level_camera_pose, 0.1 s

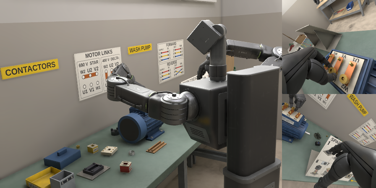R 327 298 1490, 0 100 0, -55 0 84, 81, tips 13 -10 103, 18 89 104, 3 90 105, -11 90 102, -24 88 86. L -27 399 1511, 0 100 0, -89 0 -45, 7, tips 13 -25 104, 13 -52 106, 6 -38 53, -8 -34 48, -18 -35 43. Base. Camera 599, -2 23 97, 100 7 0
R582574622500600500445500584081t500500500i500500500m500500500r500500500l500500500 L493600628500600500411500455007t500500500i500500500m500500500r500500500l500500500 B500500500

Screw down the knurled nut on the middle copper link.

L493600628499600500438500422009t500501500i500498499
